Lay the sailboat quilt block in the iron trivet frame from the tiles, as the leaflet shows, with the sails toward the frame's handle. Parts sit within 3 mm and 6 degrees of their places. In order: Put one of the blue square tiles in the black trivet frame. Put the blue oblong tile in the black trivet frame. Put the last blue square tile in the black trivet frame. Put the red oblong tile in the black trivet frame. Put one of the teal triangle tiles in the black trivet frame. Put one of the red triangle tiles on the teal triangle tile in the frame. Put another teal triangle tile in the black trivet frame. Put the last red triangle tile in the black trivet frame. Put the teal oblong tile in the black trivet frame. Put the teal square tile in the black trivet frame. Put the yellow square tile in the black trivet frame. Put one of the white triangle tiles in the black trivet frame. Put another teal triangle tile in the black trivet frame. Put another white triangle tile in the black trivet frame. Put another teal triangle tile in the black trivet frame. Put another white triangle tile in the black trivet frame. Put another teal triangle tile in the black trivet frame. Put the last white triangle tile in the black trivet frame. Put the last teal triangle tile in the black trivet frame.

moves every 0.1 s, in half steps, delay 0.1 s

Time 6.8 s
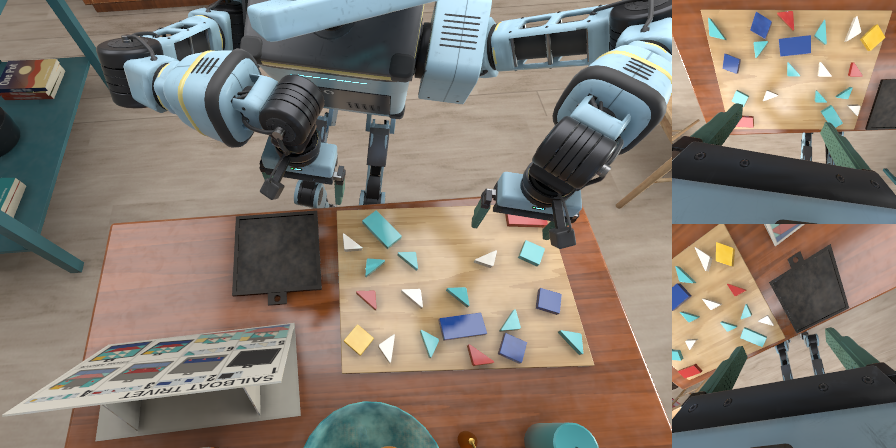C563 R482655348500600500402500519110e414614382 L570657330500600500402500520110e618606391

hold
R500494500e501504496 L500494500
R500482500e502514488 L500482500e496476505
R499468502e505512487 L500468500e495458509
R499456502e508500490 L499454502498500499500e492450510
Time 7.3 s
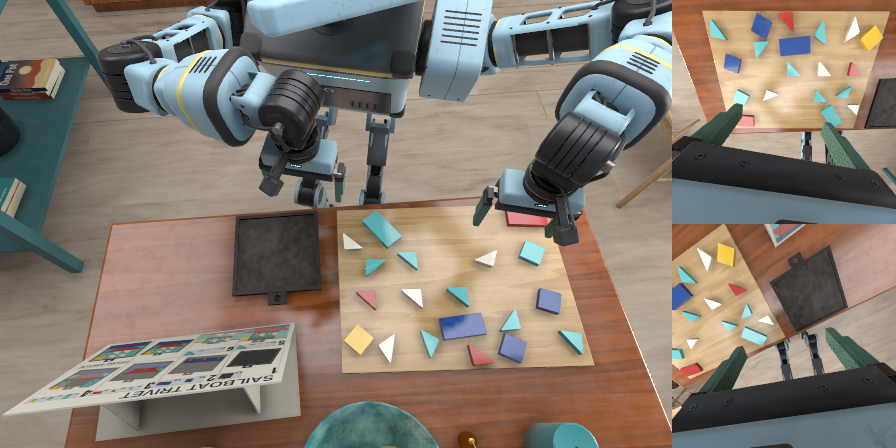C563 R482652348500600500402500519110e414615381 L570654330500600500402500520110e617603392

R502450501497500501500e511492493 L499448502e492450510
R502454501e510488495 L500452500e494454506
R500460500e507482498 L502462501e496456505
R500460500e506478500 L500460500e495454507
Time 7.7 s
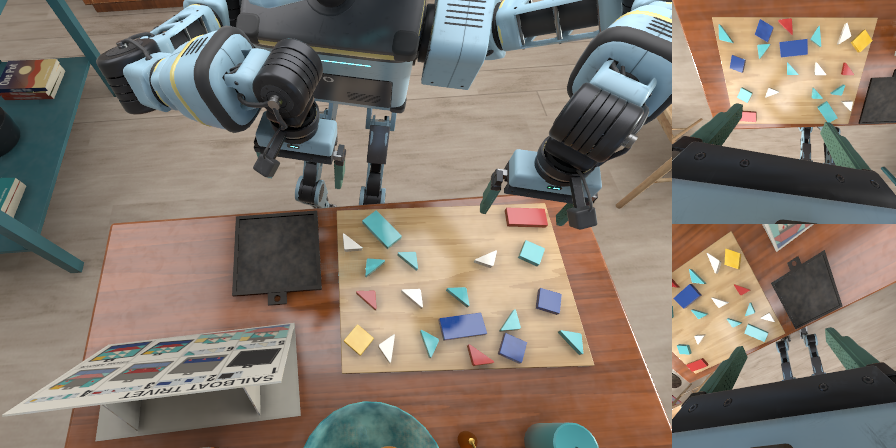C563 R482641348500600499402500519110e416613379 L570643330500600499402500520110e616593394

R500460500e508478501 L500460500e495454507
R500464500e508480501 L500464500499500502500e496456505
R500464500e508478503 L500462500e496454505
R500464500e509480503 L500462500500500500500e495452502
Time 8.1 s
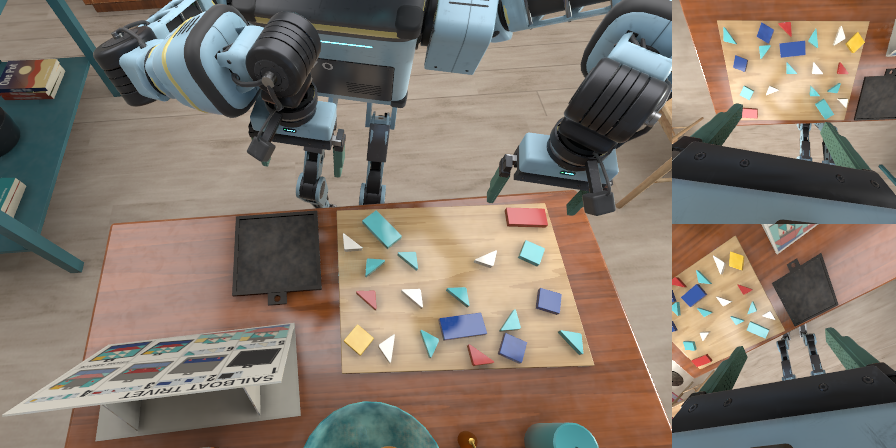C563 R482632348500600499402500519110e418609379 L570635330499600499402499520110e615582395

R500472500e509486503 L500472500e494452500
R501488498503500499500e508496503 L499486497503500499500e492464497
R499502497e504504499 L499502496
L501506498
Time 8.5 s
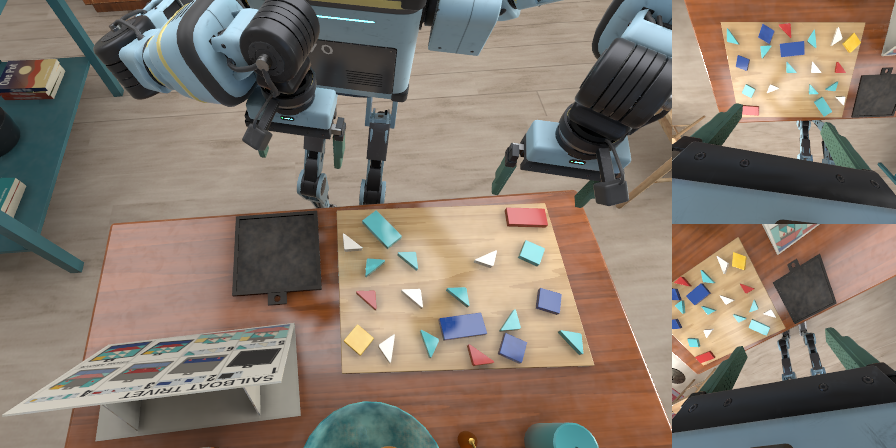C563 R482627348500600500402500519110e420605380 L570630330500600500402500520110e613573395

hold
hold
hold
B500500497
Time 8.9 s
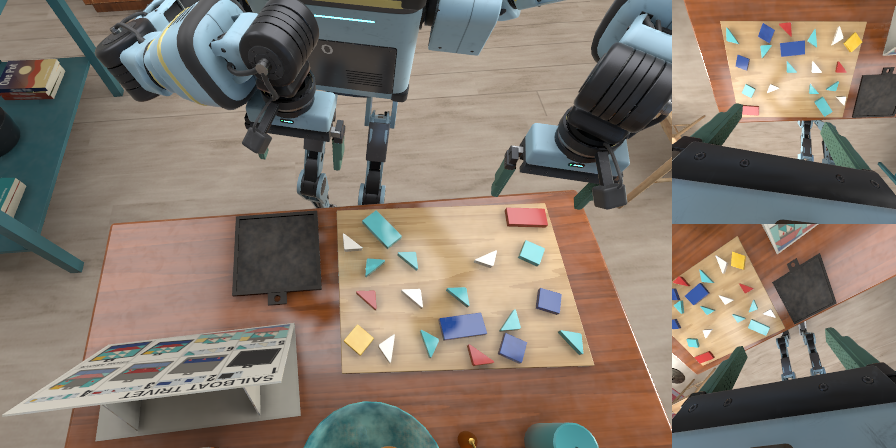C563 R482628348500600500402500519110e420606380 L570630330500600500402500520110e613573395

B502501485
B505502467
B507502452
B508502445
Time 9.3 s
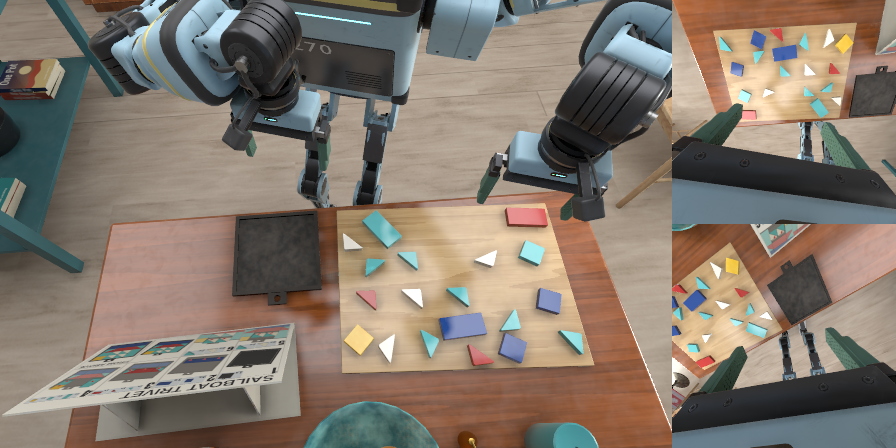C563 R475628348500600500403500526110e416606383 L562630325500600500404500527110e610573388

B508502447
B506502457
B504501473
hold
